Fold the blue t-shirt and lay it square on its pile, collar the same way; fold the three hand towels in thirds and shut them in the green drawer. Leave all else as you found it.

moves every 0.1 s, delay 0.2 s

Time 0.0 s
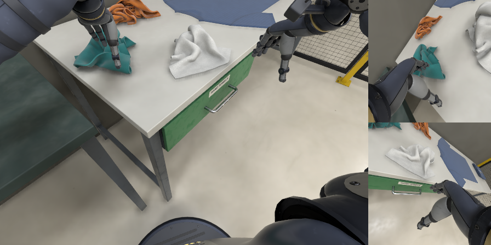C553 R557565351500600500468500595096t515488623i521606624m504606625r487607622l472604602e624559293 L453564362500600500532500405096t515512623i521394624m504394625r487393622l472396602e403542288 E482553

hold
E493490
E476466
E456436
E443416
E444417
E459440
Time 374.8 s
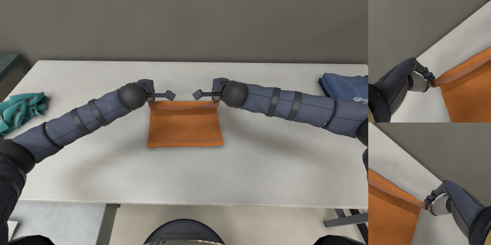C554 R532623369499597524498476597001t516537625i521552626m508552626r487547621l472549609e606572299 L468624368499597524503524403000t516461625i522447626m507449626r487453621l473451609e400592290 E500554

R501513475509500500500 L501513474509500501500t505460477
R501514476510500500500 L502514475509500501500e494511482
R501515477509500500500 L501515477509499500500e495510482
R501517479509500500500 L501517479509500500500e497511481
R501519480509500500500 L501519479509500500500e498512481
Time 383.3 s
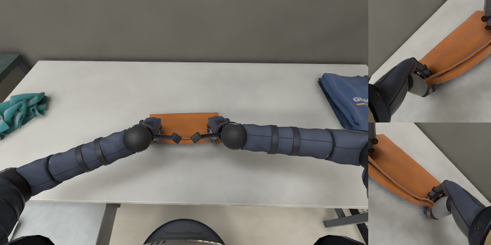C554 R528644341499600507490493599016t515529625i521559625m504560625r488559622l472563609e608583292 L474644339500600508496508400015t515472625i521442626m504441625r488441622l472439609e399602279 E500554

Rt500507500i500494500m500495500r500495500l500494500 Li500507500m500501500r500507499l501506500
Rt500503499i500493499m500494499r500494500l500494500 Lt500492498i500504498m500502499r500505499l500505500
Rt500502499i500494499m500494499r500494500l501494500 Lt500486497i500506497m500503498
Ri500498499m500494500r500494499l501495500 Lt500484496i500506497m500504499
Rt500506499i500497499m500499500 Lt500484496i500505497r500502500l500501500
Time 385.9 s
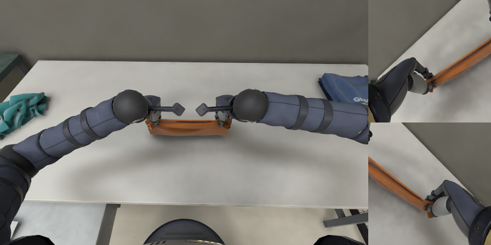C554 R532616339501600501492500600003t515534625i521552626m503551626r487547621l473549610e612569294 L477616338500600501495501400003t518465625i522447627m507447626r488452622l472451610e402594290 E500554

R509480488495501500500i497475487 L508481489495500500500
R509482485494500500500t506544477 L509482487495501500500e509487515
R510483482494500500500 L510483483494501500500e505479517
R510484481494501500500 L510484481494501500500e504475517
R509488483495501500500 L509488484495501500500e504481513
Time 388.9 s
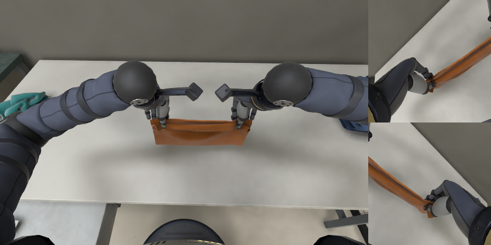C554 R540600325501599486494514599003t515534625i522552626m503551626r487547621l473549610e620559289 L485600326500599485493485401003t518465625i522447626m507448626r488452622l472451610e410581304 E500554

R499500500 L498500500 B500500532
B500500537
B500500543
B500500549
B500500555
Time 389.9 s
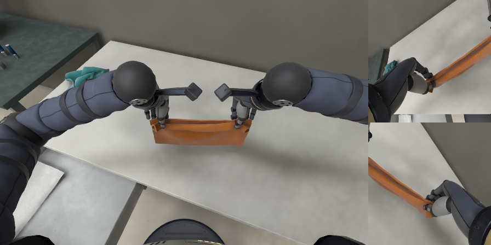C554 R539600325501599485494515599003t517534625i522553626m503550626r487547621l473549610e621559287 L485600326500599485493485401003t517465625i522447626m507448626r488452622l472451610e412581305 E500554

B500500578
L499500500 B500500580
B500500582
B500500583
B500500584
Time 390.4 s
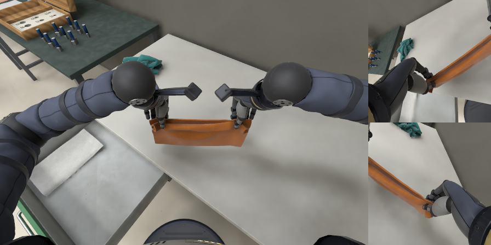C554 R539600326501599485493515599002t519534625i522553626m503550626r487547621l473549610e622559286 L485600325500599485493485401003t516465625i522447626m507447626r488452622l472451610e412581306 E500554

B500500584
B500500584
Rt501542478 B500500582
B500500581
B500500579
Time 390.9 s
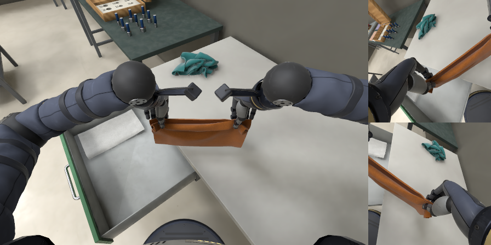C554 R539600326501599485493515599002t520535625i522554627m503549625r487547621l473549610e622559286 L485600325500599485493485401003t515465625i522447626m507447626r487452622l472451610e412581306 E500554

B500500576
B500500573
B500500569
B500500565
B500500560
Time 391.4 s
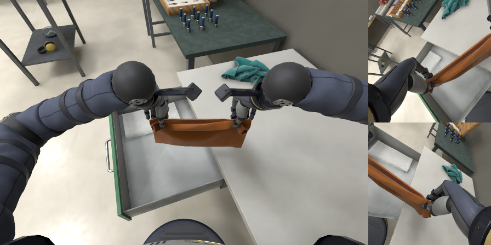C554 R539600325501599485493515599001t522536625i522554627m503549625r487547621l473549610e621559286 L485600325500599485493485401002t514465625i522448626m508447626r487451622l472451610e412581305 E500554

B500500555
Rt499541478 B500500550
B500500545
B500500539
R501500499 L501500500 B500500532
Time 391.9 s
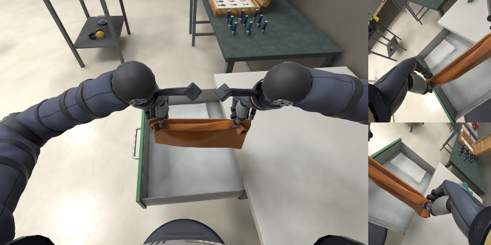C554 R539600326501599485493515599000t522536625i522554627m503548625r487547621l473549610e621559288 L485600325500599485493485401003t514465625i522448626m508446626r487451623l472451610e411581305 E500554

B500500526
B500500519
B500500513
R501499500500501500500
hold
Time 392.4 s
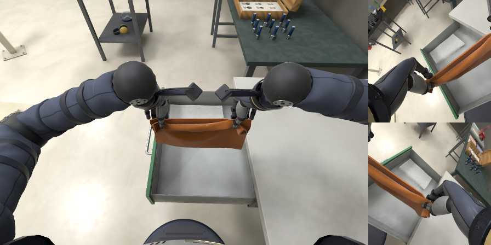C554 R540600325501599485493515599000t523536625i521554627m503548625r487547621l473549610e620559289 L485600326500599485493485401002t513465625i522448626m508446626r487451623l472451610e410581304 E500554

R501500500
hold
hold
hold
hold
hold
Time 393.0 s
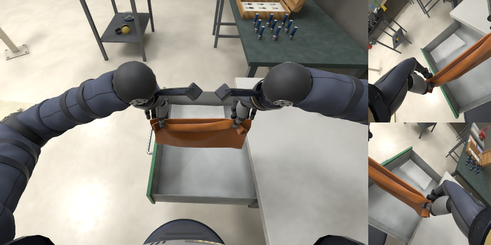C554 R540600325501599486494515599000t523536625i521554627m503548625r487547621l473549610e619559290 L485600326500599485493485401002t513465625i522448626m508446626r487451623l472451610e410581303 E500554

R500500500
R500501499 L500501499
R502503494498501500500 L502504495e499499500
R504507489497502500500 L504507491e499497501
R505511485495503500500 L505510487499501500500e498495501
R506515482494503500500 L506514483e498494502
R506516481493503500500 L505516483e498494502
R505517482493503500500 L505516484499501500500e498495502
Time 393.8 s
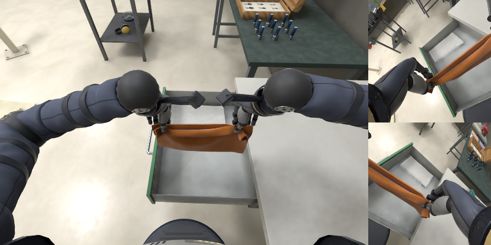C554 R541603321500598481497519598000t523536625i521554627m503548625r487547621l473549610e621560288 L487603322500599484492484402002t513465625i522448626m508446626r487451623l472451610e409580303 E500554

R503517483493503499500 L503517485e498497500
R502518484493503499500 L502518485499500500500e499502498
R501519485494502500500 L500519485498500500500
R500520486495501500500 L500520485497500500500
R499521485495500500500 L500520485497500500500
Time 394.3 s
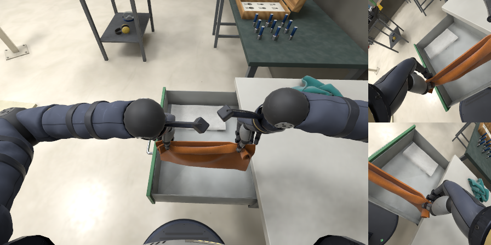C554 R543613311499595469503531595000t522536625i521554627m503548625r487547621l473549610e622564285 L489613313499599483492483402002t513465625i522448626m508446626r487451623l472451610e408579304 E500554

R499522486495500500500i497473487 L499521485
R500522487495500500500 L499522487498500500500
R500522488495500500500 L499523488497500500500
R500523490495500500500 L499523490497500500500
R500524492495500501500 L499523491
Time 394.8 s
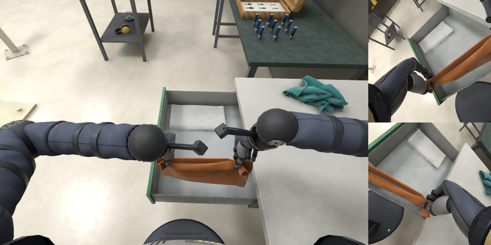C554 R543625303499592460504540592000t522536625i521554627m503547625r487547621l473549610e622570282 L489624305499598479491479403002t513465625i522448626m508446626r487451623l472451610e408586300 E500554

R500524494496500501500 L500524493498500500500e498507494
R500524495497500500500 L500524495498500500500
R500525496498500500500 L499524496498500500500
R500524497498500500500 L499524497498500500500
R500519498498500500500e498505500 L500519499
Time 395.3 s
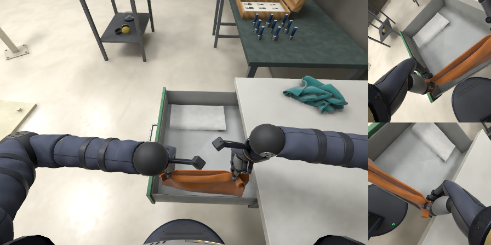C554 R543637299498588453503547588000t522536625i521554627m503547625r487547621l473549610e622575280 L489638301499597475491475404002t513465625i522449626m508446626r487451623l472451610e406591295 E500554

R500512499 L500512499499500500500
R500506500 L500505500
hold
hold
hold
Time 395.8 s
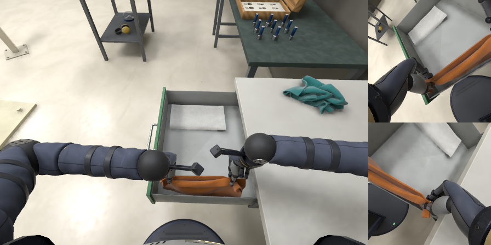C554 R543646298498587451503550587000t522536625i521553627m503547625r487547621l473549610e621578280 L489646300499596472491472404002t513465625i522449626m508446626r487451623l472451610e406594292 E500554

hold
R501499500499500500500
hold
R500500500
hold
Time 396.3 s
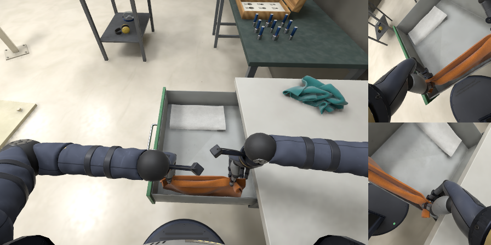C554 R543646297498587450503550587000t522536625i521553627m503547625r487547621l473549610e621578280 L489646300499596473491473404002t513465625i522449626m508446626r487451623l472451610e406594293 E500554

R500500500
hold
hold
hold
hold
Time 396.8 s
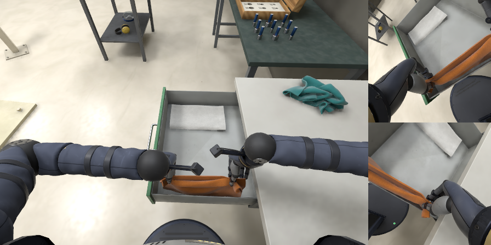C554 R543646298498587450503550587000t522536625i521553627m503547625r487547621l473549610e621578280 L489646300499596473491473404002t513465625i522449626m508446626r487451623l472451610e406594293 E500554

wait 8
L499501499
R500501499 L499501497499500500500
R500502498499500500500 L500502495
R500502498 L500502495499500501500
R500501498 L499502494498500501500
R500502498499500500500 L499502495
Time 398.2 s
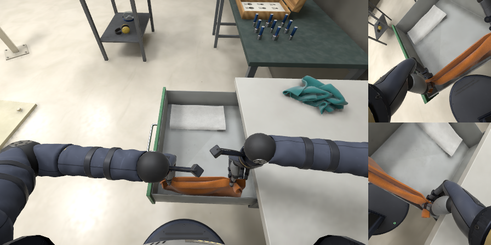C554 R543647297498586449503551586000t522536625i521553627m503547625r487547621l473549610e621578280 L489647298499596472491472405002t513465625i522449626m508446626r487451623l472451610e406595292 E500554

R501503498 L499503496498500500500
R501504499498501500500 L500504496498500500500
R501504499 L500504496498500500500
R500504499499500500500 L499504496498500500500t507458478
R500504499499500500500 L499504496498500500500
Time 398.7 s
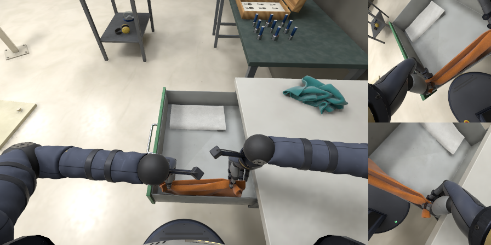C554 R543648296498585448504552585000t522536625i521553627m503547625r487547621l473549610e621579279 L489648296499595469491469405002t513465625i522449626m508446626r487451623l472451610e406596291 E500554

R500504499 L499504497498500500500
R501505499499500500500 L499505499
R501505500 L500505501
R501505501499500500500 L500505501
R501506501 L499506501
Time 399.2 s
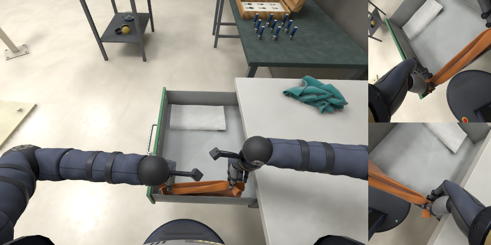C554 R543651296497584446504554584000t522536625i521553627m503547625r487547621l473549610e620580279 L489651294499594466491466406002t513465625i522449626m508446626r487451623l472451610e405597290 E500554

R500506501 L499506501
R500505500499500499500 L499505501
R501505500 L500505501
R501506501 L500505502e501499502
R500506502 L500505502e501498502
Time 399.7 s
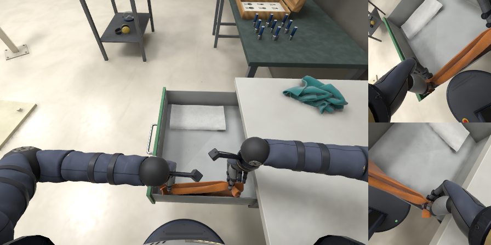C554 R543654296498584445504555584000t522536625i521553627m503547625r487547621l473549610e619581280 L489654295499594466491466406002t513465625i522449626m508446626r487451623l472451610e405597289 E500554

R500505502 L499505502
R500504502 L499505502
R501505501499500500500 L499506502
R501505501 L500506502
R501505502 L500505503
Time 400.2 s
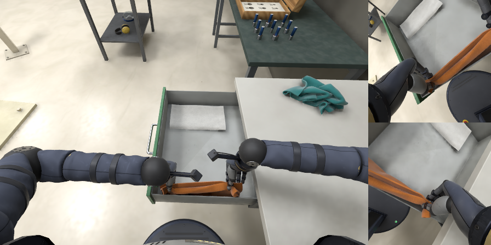C554 R543657297498584445504555583000t522536625i521553627m503547625r487547621l473549610e618583280 L489657296499594466491466406002t513465625i522449626m508446626r487451623l472451610e406597290 E500554

R501505502 L500504503499500501500
R500505502 L499505503
R500504503 L499505504
R500504503 L500504504
R501505503499500500500 L500504503
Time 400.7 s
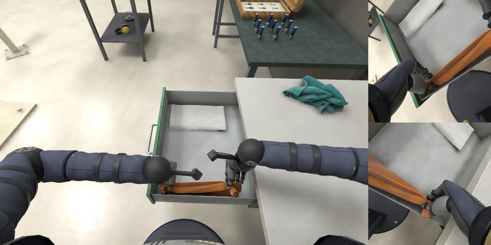C554 R543660298498583445504555583000t522536625i521553627m503547625r487547621l473549610e618584280 L489660297498594465491465407002t513465625i522449626m508446626r487451623l472451610e406598289 E500554

R501505503 L500505503
R500504502 L500505503
R500504502 L500504504
R501504503 L500504504499500500500
R501504503 L500504504
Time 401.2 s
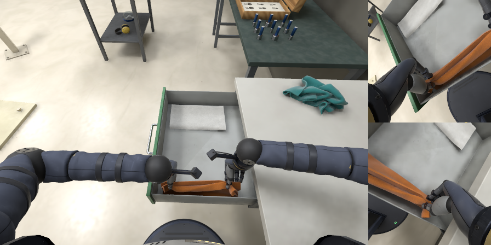C554 R543662299498583444504556583000t522536625i521553627m503547625r487547621l473549610e617585280 L489662299498594465491465407002t513465625i522449626m508446626r487451623l472451610e407598289 E500554

R501504503 L500504504
R500504503 L500504503
R500504503499500500500 L499504503
R500504503 L499504504
R500504504 L500504504
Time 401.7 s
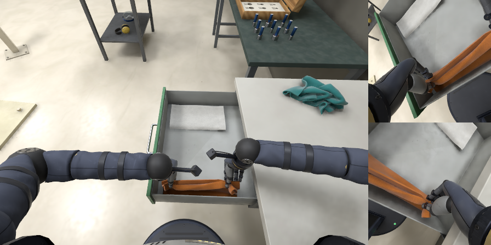C554 R543665301498583444504556583000t522536625i521553627m503547625r487547621l473549610e616585281 L489665301498593464491464407002t513465625i522449626m508446626r487451623l472451610e407599289 E500554

R501504504 L500504504
R501504503 L500504504
R501504503 L500504504
R501504503 L499504504499500500500
R500504503e498499503 L499504504
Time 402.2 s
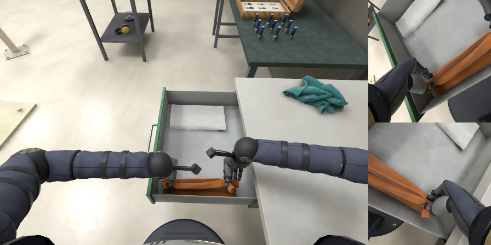C554 R543667303498582443504557582000t522536625i521553627m503547625r487547621l473549610e615586281 L489667303498593464491464407002t513465625i522449626m508446626r487451623l472451610e408599289 E500554

R500505503e498499504 L500504504
R501504504 L500504504
R501504504499500500500 L499504504
R500503504 L499503504
R500504503 L500503504
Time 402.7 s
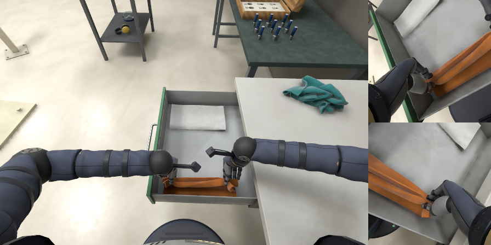C554 R543669305498582443504557582000t522536625i521553627m503547624r487547621l473549610e614586283 L489669305498593463491463407002t513465625i522449626m508446626r487451623l472451610e408599290 E500554

R501504503 L500504504
R501504504 L500504504
R501504504 L500503504
R501504503 L500503505499500500500
R500503503 L500504505e502497503
